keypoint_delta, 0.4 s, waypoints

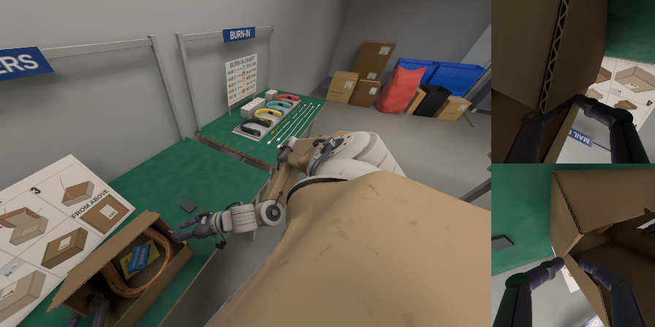R -212 514 243, -88 46 8, -29 -41 -86, 18, tips 0 -20 145, 0 15 144. L -384 519 68, -56 17 81, -76 30 -58, 0, tips 0 10 143, 0 -5 143. Base. Head -57 42. Camera 632, 0 68 74, 100 0 0

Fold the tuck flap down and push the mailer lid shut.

R517427557503517479521521435t500492501i500512503 L503517499498485501498486500t500479489i500530480 B500500500
